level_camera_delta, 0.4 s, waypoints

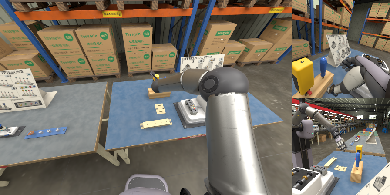R 131 442 528, -10 76 64, 95 -12 29, 63, tips 13 1 104, 18 77 105, 4 78 105, -11 78 102. Base. Camera 654, 0 74 67, 100 0 0

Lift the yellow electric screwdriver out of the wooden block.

R455489541522494502499i500500500m500499500r500500500 B500500500
